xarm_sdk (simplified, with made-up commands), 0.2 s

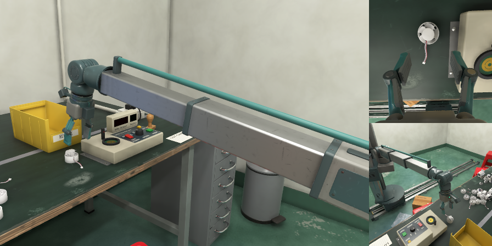R 490 -948 90, 9 -21 -97, -91 -41 0, 62. Base. Camera 702 42 473, -50 -81 -31, -86 51 5
arm.set_servo_cartesian([490.2, -948.5, 89.6, 180.0, -13.0, -65.9])
arm.set_gripper_position(547)
base.move(0.0, 0.0, 0.0)

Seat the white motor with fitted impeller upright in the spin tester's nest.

arm.set_servo_cartesian([497.4, -959.8, 68.6, 180.0, -13.0, -65.8])
base.move(0.1, 0.1, 0.0)
